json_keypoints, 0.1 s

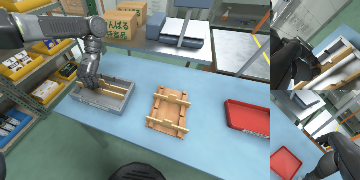R 399 -436 303, 0 0 -100, 100 0 0, 96, tips 15 -12 123, 21 106 124, 4 106 125, -13 107 122, -28 104 102. L 456 249 90, -3 -6 -100, 96 -27 -2, 1, tips 15 -39 125, 21 -55 126, 4 -55 126, -13 -49 122, -28 -51 109. Base. Camera 162 10 449, 62 11 -78, 14 -99 -3
{"right": {"points": [399.3, -436.5, 422.8, 340.9, -436.4, 303.0, 456.9, -436.4, 302.6], "thumb": [15.0, -12.1, 123.1], "index": [21.1, 105.7, 124.2], "middle": [4.0, 106.3, 125.3], "ring": [-12.5, 106.7, 121.6], "little": [-28.1, 104.4, 102.2]}, "left": {"points": [460.5, 256.0, 210.1, 466.7, 246.1, 90.2, 446.0, 252.0, 90.6], "thumb": [15.4, -38.7, 124.8], "index": [20.7, -55.3, 125.7], "middle": [3.9, -55.0, 125.9], "ring": [-12.6, -49.1, 122.0], "little": [-27.8, -51.1, 109.4]}, "base": [0.0, 0.0, 0.000]}

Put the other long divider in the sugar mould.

{"right": {"points": [399.1, -436.5, 422.9, 340.8, -436.3, 303.0, 456.8, -436.4, 302.7], "thumb": [14.9, -12.0, 123.1]}, "left": {"points": [459.7, 253.8, 204.3, 464.9, 245.4, 84.3, 445.7, 250.9, 84.8], "thumb": [15.4, -49.6, 121.4], "index": [20.4, -48.0, 123.1], "middle": [4.2, -51.3, 124.2], "ring": [-12.6, -49.8, 122.0]}, "base": [0.2, 0.1, 0.000]}
